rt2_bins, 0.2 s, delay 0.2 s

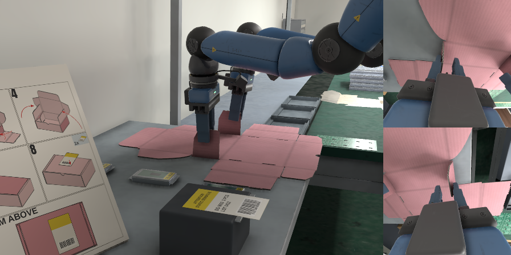R 595 -124 64, 9 12 -99, 12 -99 -11, 30. L 596 79 57, -3 -9 -100, 12 -99 9, 30. Base. Camera 157 1086 358, 41 -87 -25, -90 -43 2

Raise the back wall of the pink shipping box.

0 112 141 120 131 101 126 211 131 133 124 135 137 128 212 128 128 128
